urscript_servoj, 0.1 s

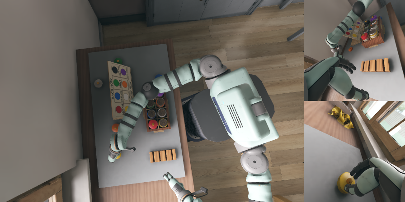R joints 90 24 -55 52 81 -68 30, 715 -4 43, 0 0 -100, 84 55 0, 24, tips 13 21 104, 18 57 105, 3 57 105. L joints 86 92 -58 124 125 -63 9, 469 202 164, 0 0 -100, -50 87 0, 59, tips 13 -3 105, 18 -75 105, 3 -75 105. Torso joints 141. Base. Camera 469 -70 1105, -5 -13 -99, -93 38 0
servoj([1.5637, 0.4204, -0.9558, 0.9132, 1.4139, -1.1817, 0.5202]) # right
rq_move(180) # right
set_thumb([0.013, 0.021, 0.104]) # right
set_index([0.018, 0.057, 0.105]) # right
set_middle([0.003, 0.057, 0.105]) # right
servoj([1.4974, 1.6093, -1.0191, 2.1635, 2.1795, -1.0978, 0.1580]) # left
rq_move(67) # left
set_thumb([0.013, -0.003, 0.105]) # left
set_index([0.018, -0.075, 0.105]) # left
set_middle([0.003, -0.075, 0.105]) # left
set_torso([0.141])
set_base([0.000, 0.000, 0.0000])

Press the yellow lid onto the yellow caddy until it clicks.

servoj([1.5574, 0.4160, -0.9572, 0.9076, 1.4065, -1.1708, 0.5145]) # right
rq_move(179) # right
set_thumb([0.013, -0.003, 0.104]) # left
set_base([0.000, 0.000, 0.0001])
